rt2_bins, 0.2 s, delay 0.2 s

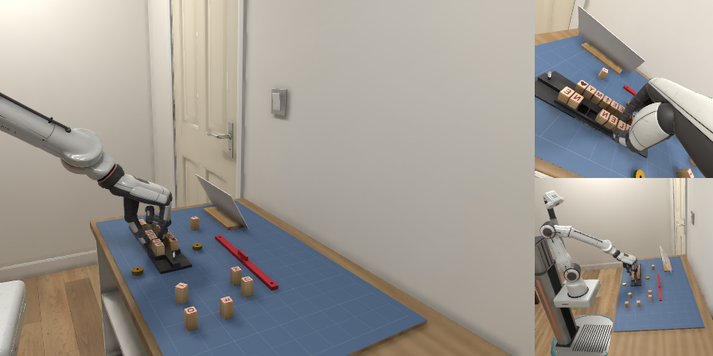R 494 119 59, 9 0 -100, 99 9 9, 8, tips 21 45 177, 23 85 179, 9 64 89, -14 61 79, -31 59 72. Base. Camera 344 -891 489, 41 87 -26, 91 -42 3

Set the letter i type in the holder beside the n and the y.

0 128 128 129 128 128 128 232 127 129 128 127 129 128 128 126 133 128 127 132 128 127 131 128 128 128
